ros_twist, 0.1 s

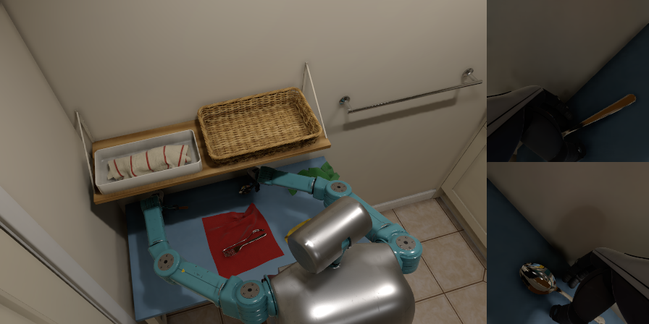R 678 51 17, 0 0 -100, 100 7 0, 41, tips 15 19 124, 21 75 126, 4 75 126. L 686 466 17, 0 0 -100, -100 4 0, 42, tips 15 -19 124, 21 -75 125, 4 -76 125. Base. Camera -212 324 1386, 59 -15 -79, -29 -96 -3

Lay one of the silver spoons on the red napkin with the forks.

right_twist: {linear: {x: -0.002, y: 0.006, z: 0.007}, angular: {x: 0.00, y: 0.00, z: 0.00}}
right_gripper: {position: 0.047}
right_thumb: {thumb_x: 0.000, thumb_y: 0.000, thumb_z: 0.000}
right_index: {index_x: 0.000, index_y: 0.010, index_z: 0.000}
right_middle: {middle_x: 0.005, middle_y: 0.010, middle_z: 0.000}
left_twist: {linear: {x: -0.004, y: 0.005, z: 0.007}, angular: {x: 0.00, y: 0.00, z: 0.00}}
left_gripper: {position: 0.047}
left_thumb: {thumb_x: -0.004, thumb_y: 0.009, thumb_z: 0.000}
left_index: {index_x: 0.000, index_y: -0.011, index_z: 0.000}
left_middle: {middle_x: 0.000, middle_y: 0.000, middle_z: 0.000}
cmd_vel: {linear: {x: 0.000, y: 0.000}, angular: {z: 0.00}}
